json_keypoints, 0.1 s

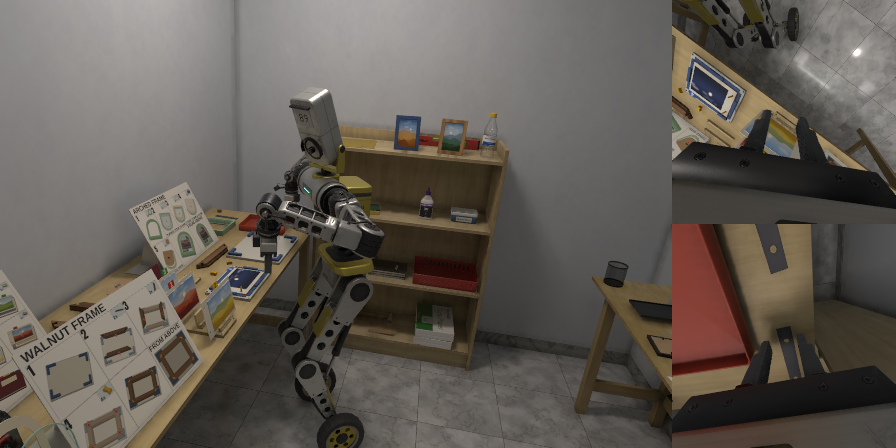R 6 -626 35, 0 -1 -100, -45 -89 1, 36. L 338 368 238, -5 -26 -96, 19 94 -27, 36. Base. Camera 611 1634 846, -34 -88 -34, -94 34 6
{"right": {"points": [5.7, -625.6, 155.2, 18.1, -601.5, 35.0, -6.9, -651.2, 35.3]}, "left": {"points": [344.0, 399.5, 353.3, 343.5, 394.4, 230.2, 332.8, 341.7, 245.1]}, "base": [0.0, 0.0, 0.000]}

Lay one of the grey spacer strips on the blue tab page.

{"right": {"points": [2.2, -627.6, 140.5, 14.5, -602.5, 20.6, -10.9, -651.9, 20.5]}, "left": {"points": [344.0, 399.3, 353.4, 343.5, 394.3, 230.3, 332.8, 341.5, 245.1]}}
